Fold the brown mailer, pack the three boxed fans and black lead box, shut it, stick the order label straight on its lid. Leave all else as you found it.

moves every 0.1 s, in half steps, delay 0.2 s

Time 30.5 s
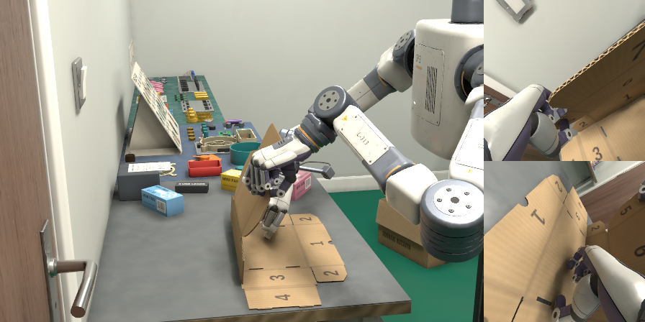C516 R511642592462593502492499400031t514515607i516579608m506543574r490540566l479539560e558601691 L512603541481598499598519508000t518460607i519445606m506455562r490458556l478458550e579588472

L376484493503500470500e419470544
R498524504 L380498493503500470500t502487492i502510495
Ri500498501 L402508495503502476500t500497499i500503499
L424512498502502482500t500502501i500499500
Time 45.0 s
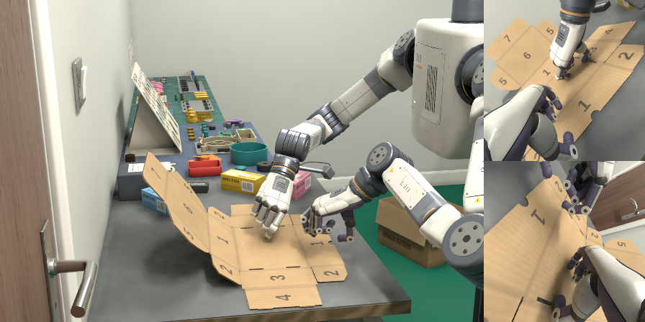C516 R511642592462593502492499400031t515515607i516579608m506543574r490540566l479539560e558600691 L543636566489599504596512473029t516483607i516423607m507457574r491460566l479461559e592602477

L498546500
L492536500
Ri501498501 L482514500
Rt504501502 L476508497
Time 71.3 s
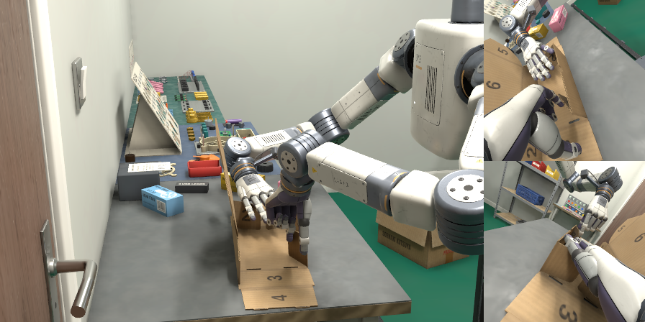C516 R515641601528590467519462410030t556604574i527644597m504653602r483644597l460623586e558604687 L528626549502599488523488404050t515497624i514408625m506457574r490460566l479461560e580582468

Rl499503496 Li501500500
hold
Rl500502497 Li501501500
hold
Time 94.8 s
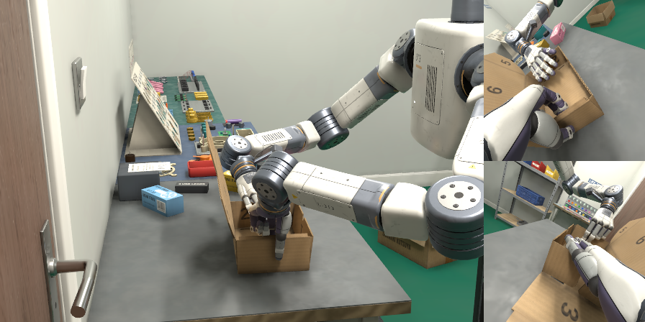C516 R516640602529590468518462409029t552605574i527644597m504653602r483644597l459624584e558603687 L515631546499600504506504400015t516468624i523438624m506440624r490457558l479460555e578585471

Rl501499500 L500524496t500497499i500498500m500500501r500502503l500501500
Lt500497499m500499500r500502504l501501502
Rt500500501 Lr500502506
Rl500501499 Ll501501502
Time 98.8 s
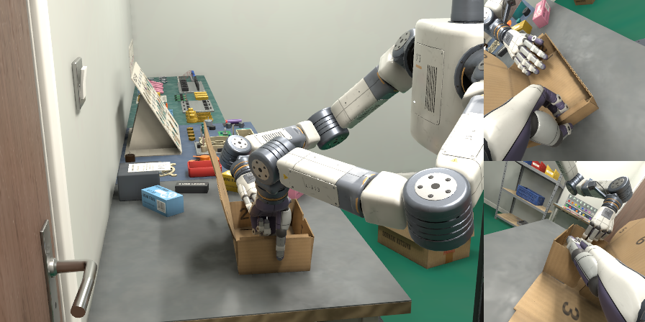C516 R516640602529590468518462409028t549605574i527644597m504653602r483644597l460623585e558603687 L516632545502597478506477403004t515463623i522444622m505444623r490457556l478458551e571583475

L500508492524500501500
L500508488544500501500
Rt500501500l499500500 L500506488536500501500
hold
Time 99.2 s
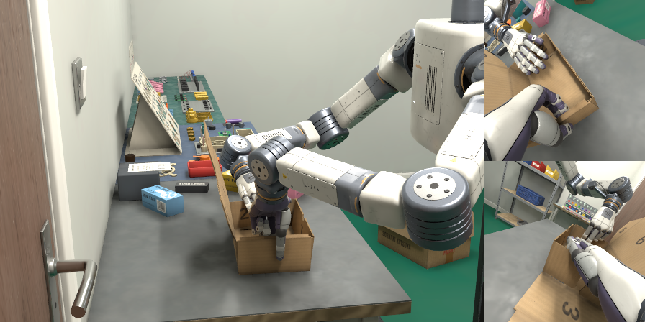C516 R516640602529590468518462409028t549605574i527644597m504653602r483644597l460623585e558603687 L516632545502600493506493400004t515463623i522444623m505445623r490456556l478458551e576584472

L498510494504498498500
Rt499500500 Lt503470485
Rt499499500
L500514494
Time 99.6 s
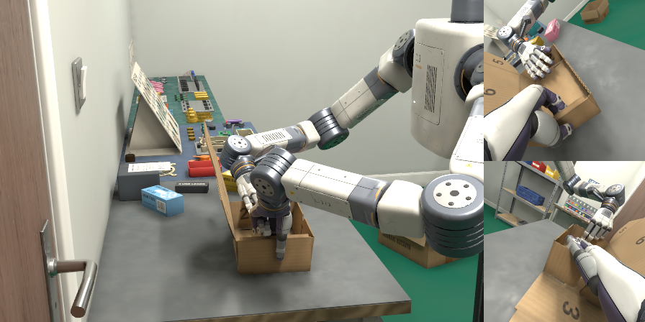C516 R516640602529590468518462409028t551606574i527644597m504653602r483644597l460623585e558603687 L516631545500600498504498400004t515464623i522445623m505445623r490456556l478458551e577585471

Rt503498501 L500518494
Rt502499501l501500500 L500524494
L500528494
L500530492t504470485i499508497
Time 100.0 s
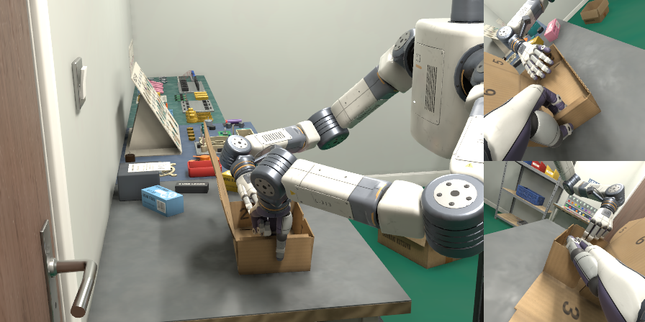C516 R516640602529590468518462409029t551605574i527644597m504653602r483644597l460623585e558603687 L516631545500600498504498400004t515464623i522445623m505446623r490456556l478458551e577585471

Rt498501500l500499500 L500532492
hold
Rt498501500 Lm500509495
Rl500501499
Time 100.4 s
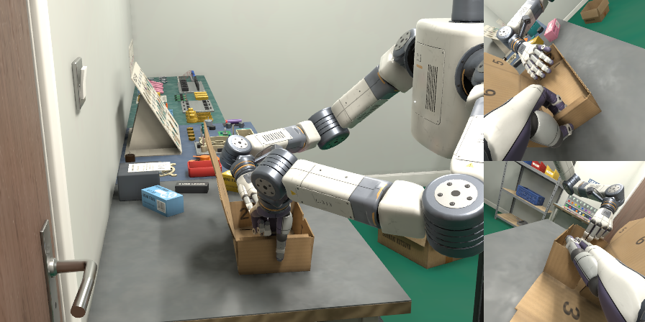C516 R516640602529590468518462409028t551605574i527644597m504653602r483644597l460622585e557603687 L516632545499600498504498400004t516464623i522446623m505446623r490456556l478458551e577585471

hold
Rt500499500
Rt501499500 Lt503472488i499506498m500508496
Rt501500500 L500532492t502477491i500503499m500506497
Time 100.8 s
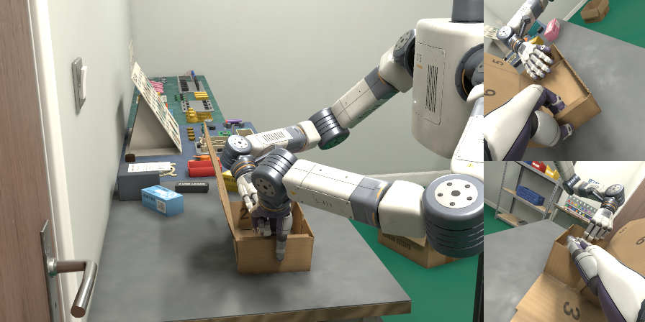C516 R516640602529590468518462409028t550606574i527644597m504653602r483644597l460623584e558603687 L516632545499600498504498400004t516464623i522446623m506446623r490456556l478458551e577585471

Rt500501500 Lt502480493i500502500m500504498
Rt498501500 L500534492t501483494i500501500m500503499
Rt500499500 Lt501484495i500499500m500502499
Rt499499500l499500501 Lt501486495m500501499
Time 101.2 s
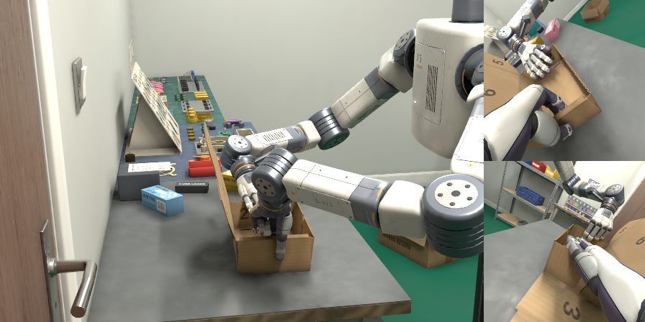C516 R516640602529590468518462409028t551606574i527644597m504653602r483644597l460623584e558603687 L516632545499600498504498400004t516465624i522445623m506446623r490456556l478458551e577585471

Rt502499501 Li500499500
Rt500500501l500499502 Lt501487496i500499500
Rl500500501 Lt501488496
Rt499500500 Lm500501499
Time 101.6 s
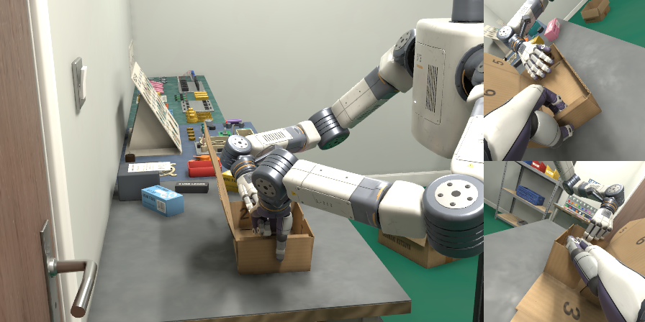C516 R516640602529590468518462409029t551605574i527644597m504653602r483644597l459623585e558603687 L516632545499600498505498400006t516466624i522443623m506445623r490456555l478458551e577585471

Lm500501500
Rl501500500
Rt499500500l500500499 Lt500488497
hold
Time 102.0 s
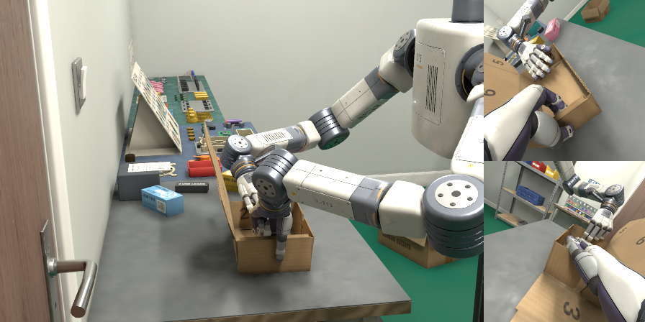C516 R516640602529590468518462409028t550605574i527644597m504653602r483644597l460622587e558603687 L516632545499600498505498400008t516466624i523443623m507444623r490456555l478458551e577585471

R496508498t499501500l500501498
R496512496l500502497
R498514492l500502496
R498514492t501499500l499502496 L500534490
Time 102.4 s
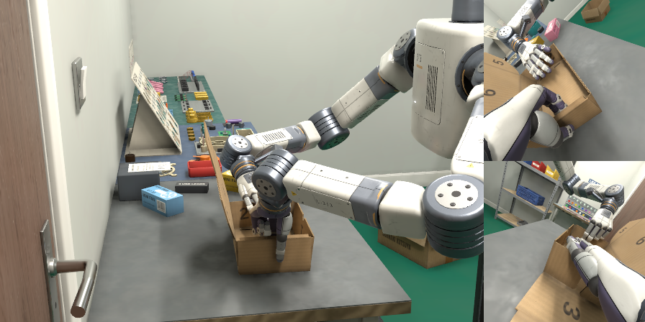C516 R516640602529590468518462409028t551606574i527644597m504653602r483644597l461620589e557603687 L516632545499600498505498400008t516466624i523443623m507444623r490456555l478458551e577585471

R498516492t500499500l499503495
R496516492t501498501l499503495
Rt503498501l499503494
R498516496t502499501l499504493
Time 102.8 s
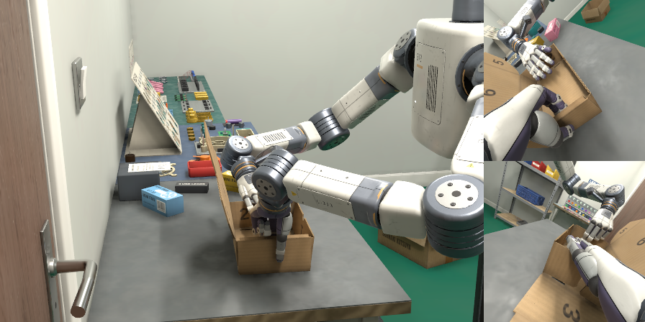C516 R516640600528590468519462409028t550606574i527644597m504653602r483644597l460621588e557604686 L516632545499600498505498400008t516466624i523443623m507444623r490456555l478458551e577585471

Rt503499501l499504492
Rt501499501l499504492
Rt499500501l499504492
Rl500502495
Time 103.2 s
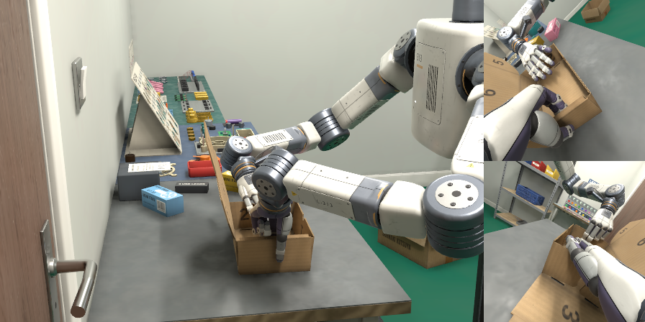C516 R516640600528590468519462409029t552605574i527644597m504653602r483644597l459625581e557604686 L516632545498600498505498400008t516466624i523443623m507444623r490456555l478458551e577585471

R498516498
Rl500499500
Rt500499501l500499502
R498520498l500499503
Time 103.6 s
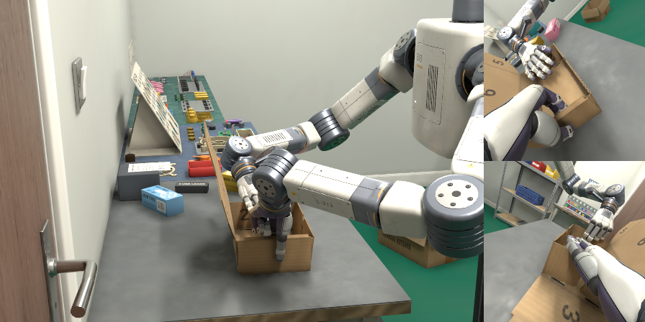C516 R516640600528590468518462409028t551605574i527644597m504653602r483644597l459627576e557604686 L516632545498600498505498400008t516466624i523443623m507444623r490456555l478458551e577585471

R498522498l501499504
R498524498l501498503
Rt500499502l500498503
Rl500498503
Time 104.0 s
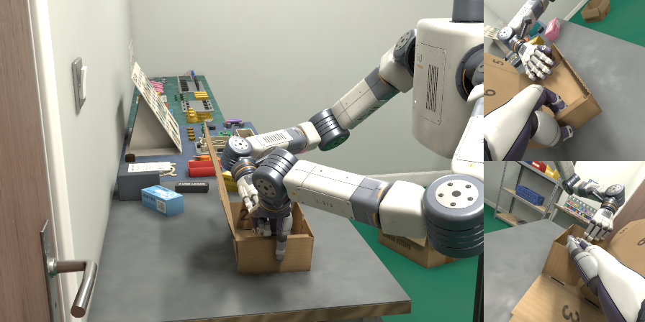C516 R516640600528590467519462410028t551605573i527644597m504653602r483644597l460625580e557604686 L516632545498600498505498400008t516466624i523443623m507444623r490456555l478458551e577585471

R498526500l500499503 L500536490
Rl500499503
hold
Rl501498503
Rt499499503
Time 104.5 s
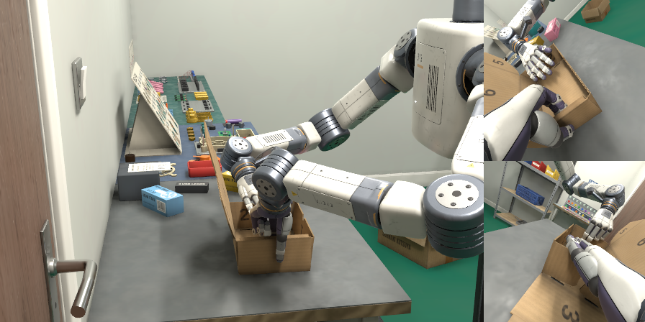C516 R516640600528590467519462410028t551605573i527644597m504653602r483644597l460624583e557604686 L516632545498600498505498400008t516466624i523443623m507444623r490456555l478458551e577585471

hold
Rl500499501 L502532490500496492500t501481493i500503499m499505498r500501502l501500501
L502524490498496492500t503470487i499509497m499510495
Rt499498503 L504514492496494492500t503468484i499510496m499511494r500501501
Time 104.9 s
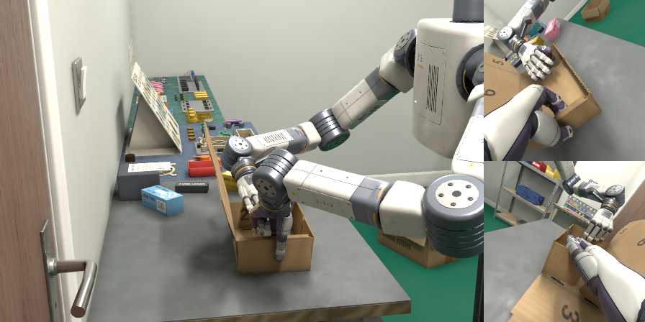C516 R516640600527590467519462410028t552605574i527644597m504653602r483644597l461622586e557604686 L516632545499600497505497400006t516466624i523444623m506445623r490456555l478458551e577585471

L504506492496494492500t504467484i499509496m499511494
L504502494496494494500i498509496
Rt499499503 L504502494t504469485i498510496m499512494r500501500l500500499
R502524502l499500500
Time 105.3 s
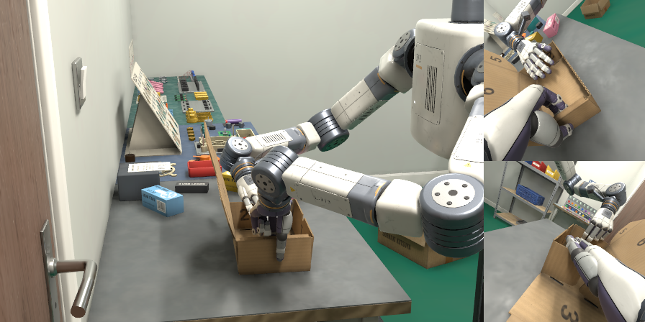C516 R515640600527590467519462410029t552605574i527644597m504653602r483644597l461622586e557604686 L516632544501600493507493401004t515463623i523445623m505445623r490456556l478458551e576584471

Lm500513493
hold
Rt497499502
Rl500500499 L498508494
Rt499499502 L498514494
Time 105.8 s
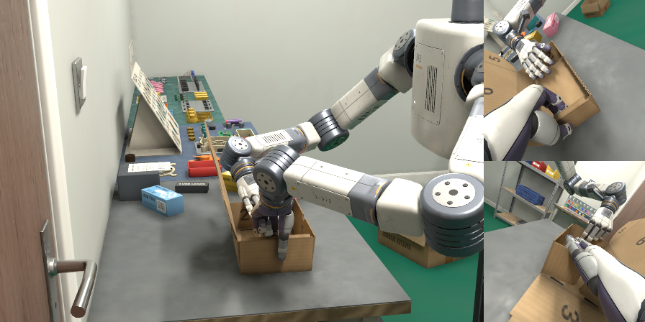C516 R516640600527590467519462410029t552605574i527644597m504653602r483644597l460623586e557604686 L517632544501600493508493401004t515463623i523445623m506445623r490456556l478458551e577584471

Rt499499503 L498520494
Rt500499503 L498524494502498496500
R500524500l500501499 L498530494
L498534494
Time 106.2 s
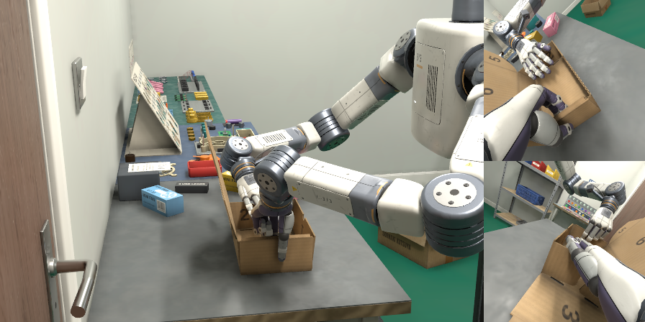C516 R516640600528590468519462410028t552605574i527644597m504653602r483644597l460623584e557604686 L517632545500600494508494400003t515464624i522445623m506446623r490456555l478458550e577584471

L498536492
Rt499498502
Rt500498502 L498536492
R498526500t500499502l501499501
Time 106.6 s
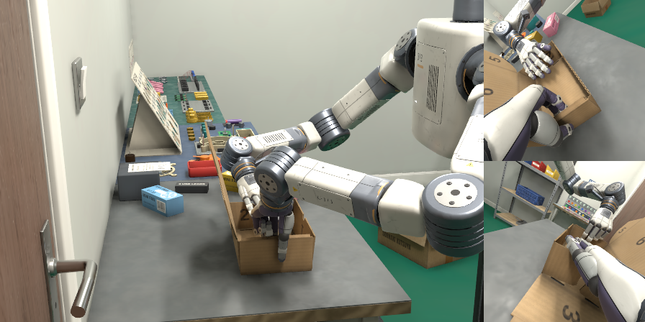C516 R516640600528590467519462410029t551605574i527644597m504653602r483644597l460624584e557604686 L517632545500600493508493400003t516464624i522446623m506446623r490456555l478458550e577585472

Rt498500502l501499502
Rl500500501
Rt498499502l500500501
Rt499499502l500499502 L498538492
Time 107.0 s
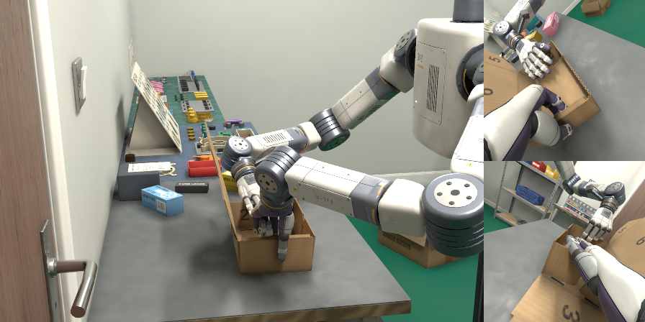C516 R516640600528590467519462410028t551606574i527644597m504653602r483644597l460624584e557604686 L517632545500600493508493401003t516464624i522446623m506446623r490456555l478458550e577585472

R494504498500500498500l500500501
R496498498502500496500t501498502l500499501
R498496498
Rl500501499
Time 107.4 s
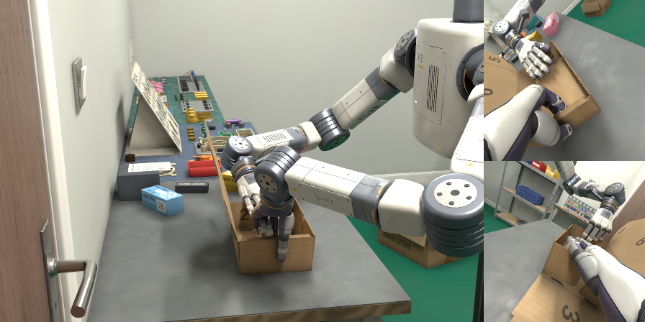C516 R516639600529590468518462409029t550604576i527644597m504653602r483644597l461621587e557604686 L517632545500600493507493401003t516465624i522446623m506447622r490457554l478458550e577585472

Rt500501500l499502497
Rt501500500
Rt500501499
hold
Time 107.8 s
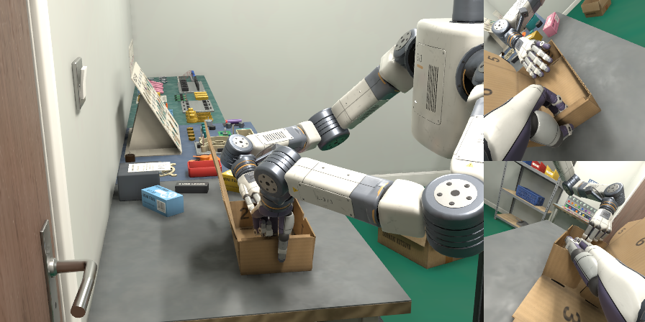C516 R516639600529590468518462409029t552604576i527644597m504653602r483644597l460621588e557604686 L517632545500600493508494401003t516465624i522446623m506447622r490457554l478458550e577585471

Rt500501498
Rl500502497
R492506498t503500499
R490508496t504499500l500502496
Rl500503496
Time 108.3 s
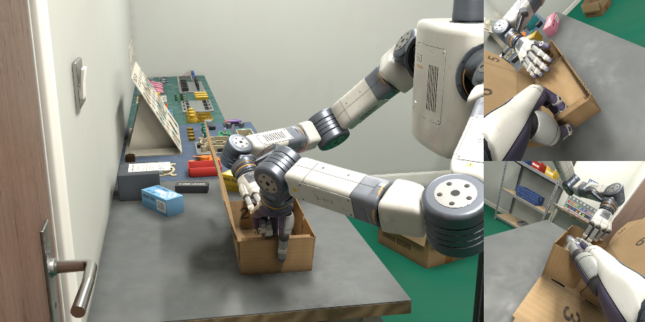C516 R516639600529590468518462409028t552605574i527644597m504653602r483644597l461621588e557604686 L517632545500600494508494401003t516465624i522446623m506447622r490457554l478458550e577585471

Rl499503495
Rt501499500l499503495
Rl499503495
Rt500499500l499502495
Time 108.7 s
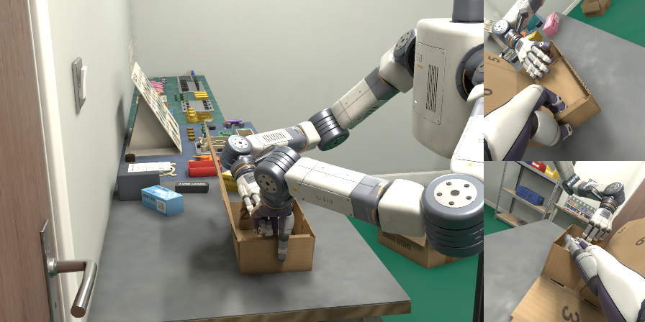C516 R516639600528590468518462409029t555604574i527644597m504653602r483644597l460622587e557604686 L517632545500600493508493401003t516465624i522446623m506447622r490457554l478458550e577585471

Rt500500501l499502494 Lt503470486i499507497m500509495
Rl499503494 L500538492t503473488i499505498m500507496
Rt500501500 Lt502476490i499504498m500506497
Rl500502497 L500540492t502477491i499503499m499506498
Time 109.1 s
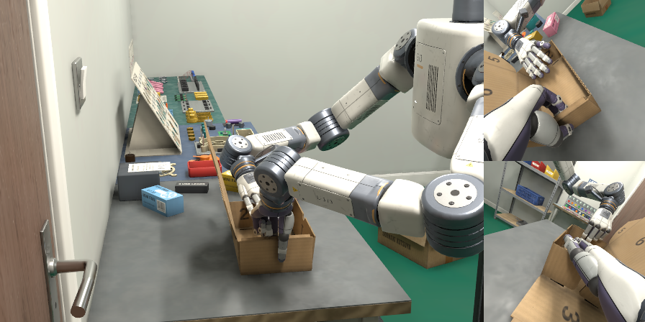C516 R516639600528590468518462409030t556603575i527644597m504653602r483644597l460624584e557604686 L517632545500600493508493401003t516465624i523446623m506447622r490457554l478458550e577585471

Rt501500500 Lt502478492m499505498
Rt498501500 Lt502479492i500503499
Rt501500500l500499501 Li500503499
Rl500499502 Lt501480492i500502499
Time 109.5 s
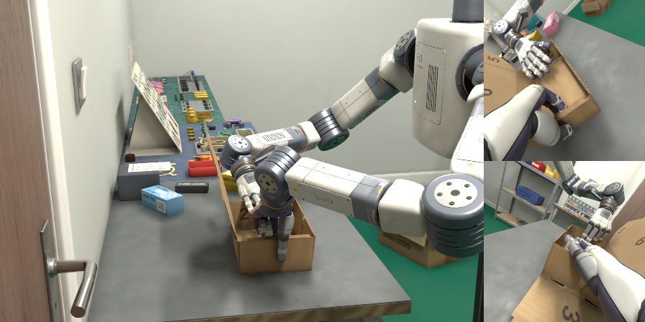C516 R516639600529590468518462409030t557604574i527644597m504653602r483644597l460626580e557604686 L517632545499600493508493401004t516465624i522446623m506446623r490457554l478458550e577585471

Lt501480493
Rt500500501l501499502 Lm500504499
R494504498t499500500l501499502 Li500502500
hold
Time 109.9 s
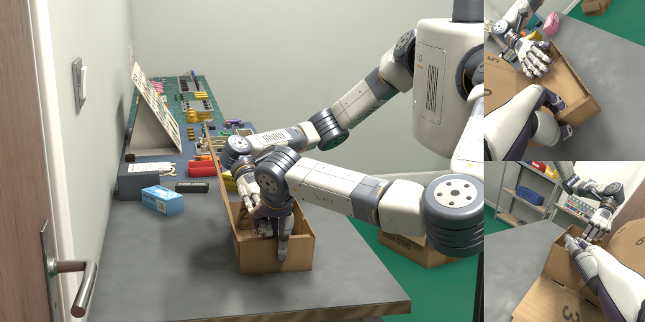C516 R516639600529590468518462409030t557603574i527644597m504653602r483644597l460625582e557604686 L517632545499600493508493401005t516465624i523446622m506446623r490457554l478458550e577585471

Rt497501500l500499502
Rt494502500
Rt498501500
Rt501500500l500499501
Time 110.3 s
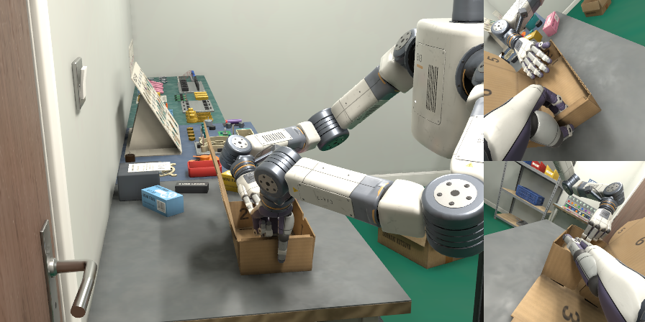C516 R516639600529590468518462409029t554604574i527644597m504653602r483644597l460624584e557604686 L517632545499600493508493401005t516465624i523445623m506446623r490457554l478458550e577585471

Rt503499500
R494508496502498502500
R490514494502496512500l500499501
R486518492500494518500 Lt501480493
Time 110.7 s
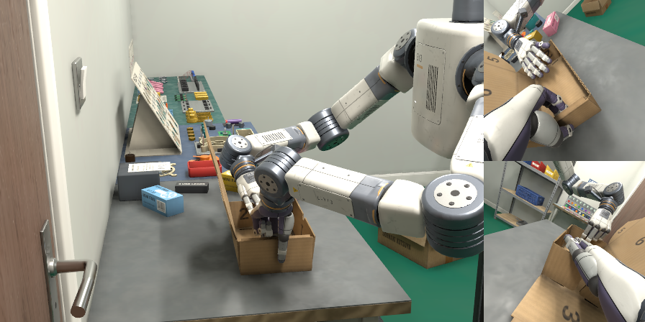C516 R516639600528591468519463409029t555604574i527644597m504653602r483644597l460623585e557604686 L517632545499600493508493401005t516466624i523446623m506446623r490457554l478458550e577585471

R486516494l499500500
R486516496502498504500l500501500
R486516498t499499502
R486516498t499499503 L500540492
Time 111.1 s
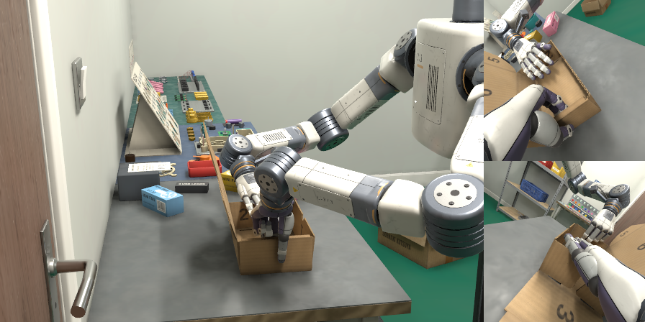C516 R514640599521593469524464410029t556605573i527644597m504653602r483644597l460623585e556604685 L517633545499600493508493401005t516466624i523445623m506446623r490457554l478458550e577585472

hold
Rt498499503
R494514498500500500500t498499503
Rt498499503
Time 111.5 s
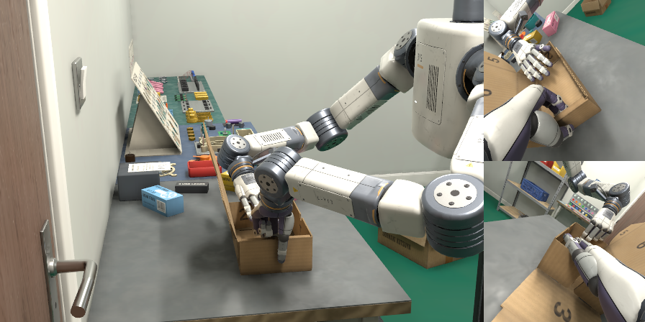C516 R513640599521593469525464410030t557604573i527644597m504653602r483644597l460623586e555603684 L516633545499600493508493401005t516466624i523446623m506447623r490457554l478458550e577585472

R494512500t498499503
R492492504502500500500
R492466512
R485440536508504504500
R478432563514508508500t500501499
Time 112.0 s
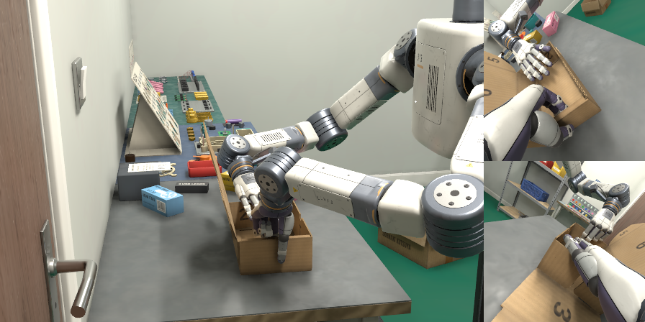C516 R512637600521593469525465410031t555603576i527644597m504653602r483644597l460623586e555602685 L516633545499600493508493401005t516466624i523446623m506447623r490457553l478458550e577585471

R474438585518510514500t501501498
R473452593518510516500e516446570
R475468601517508520500t499501499
R477484603517506522500
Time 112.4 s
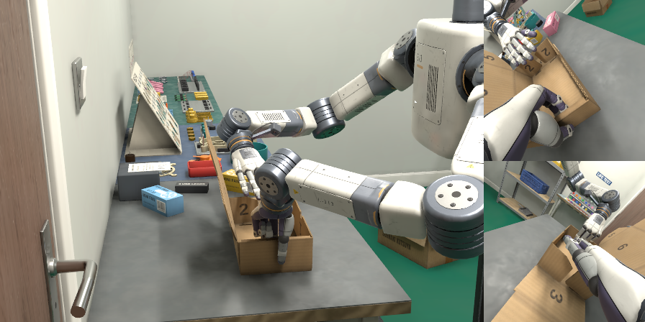C516 R508625616510597479522477405030t556604575i527644597m504653602r483644597l460623586e557593698 L516633544499600494508494401005t516466624i523445623m506446623r490457553l478458550e577585471

R484496574514502516500t499500500
R491502532
Rt501500500
L500538494
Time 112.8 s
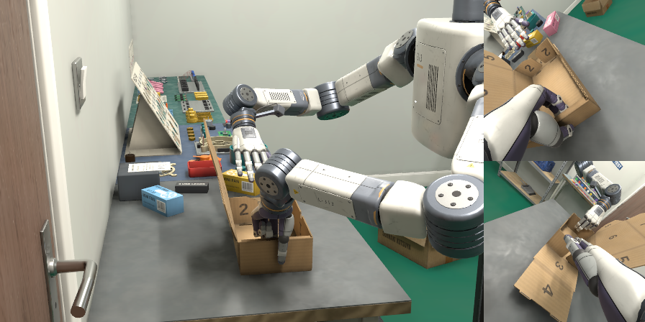C516 R506622632498599487522488403029t554604575i527644597m504653602r483644597l460623586e562587707 L516633544499600494508494401005t516466624i523446623m506446623r490457553l478458550e577585471

R494504496500500500500
hold
hold
Rt501499500i499499501
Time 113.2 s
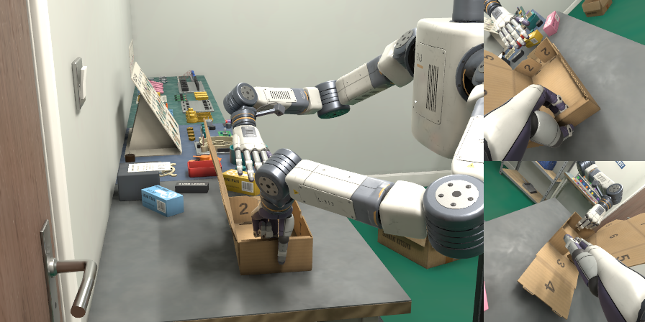C516 R506622632498599487522488403030t556604575i527644597m504653602r483644597l460623586e562587707 L516633544499600494508494401005t516465624i523445623m506446623r490457553l478458550e578585471

Rt516486508i497492508m499484513r500495505
Rt523458526i493481517m499440524r501463522l501485512
Rt507429542i491472521m501402498r505415511l509445517
Rt466411543i492473518m502412463r507405470l516421491
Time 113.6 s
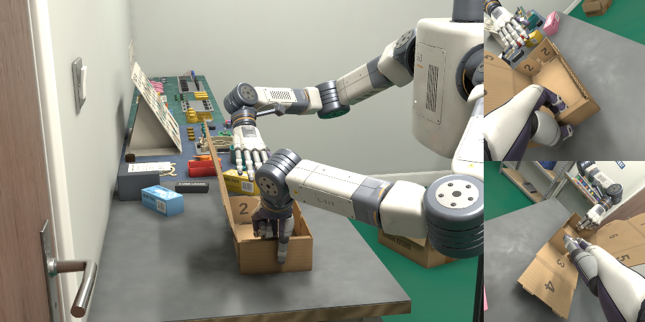C516 R506622632498599487522488403029t571590583i523636605m504632618r483634606l461620589e562587707 L516633544499600494508494401005t516465624i523445623m506446623r490457553l478458550e578585471

Rt444423525i495480511m502452450r506438448l515436463
Rt453456509r503480458l514472459
Rt476477497m501499490l506496478
Rt488491497m500500497r500500496l502500494
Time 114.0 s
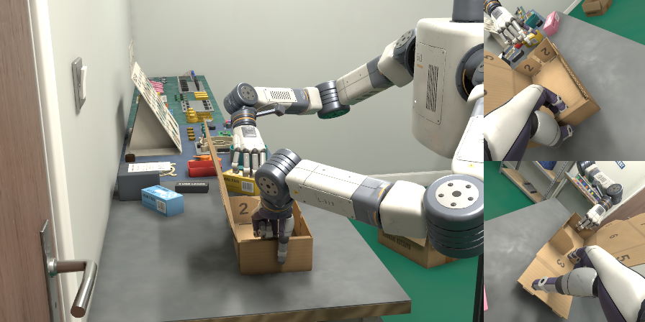C516 R506622632498599487522488403064t527497626i515607623m506544577r490541570l478539567e562587707 L516633544499600494508494401005t516465624i523445623m506446623r490457553l478458550e578585471

Rl501501497 L500536496
Rl500500499 L500532498
Rl500500499 L500528500
L498528502
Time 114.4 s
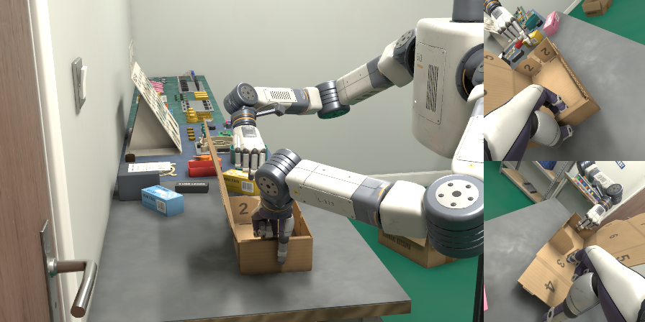C516 R506622632498599487522488403071t516488623i515604624m506544574r490541566l479539560e562587707 L516633544499600494508494401005t516465624i523445623m506446623r490457553l478458550e577585471

L498526502
L498526502
L498524502
hold
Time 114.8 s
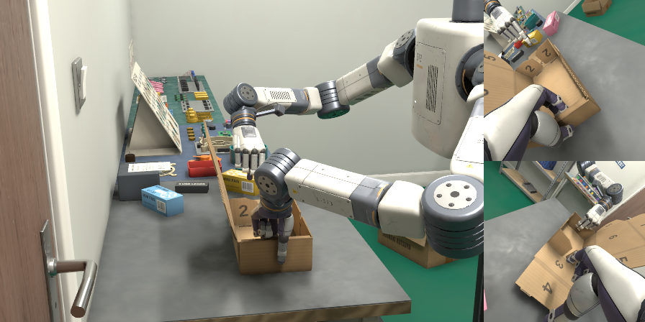C516 R505622631498599487522488403071t516488623i515604624m506544574r490541566l479539560e562587707 L516633545500600493508493401005t516466624i523446623m506447623r490457553l478458550e577585472

hold
hold
hold
hold
hold
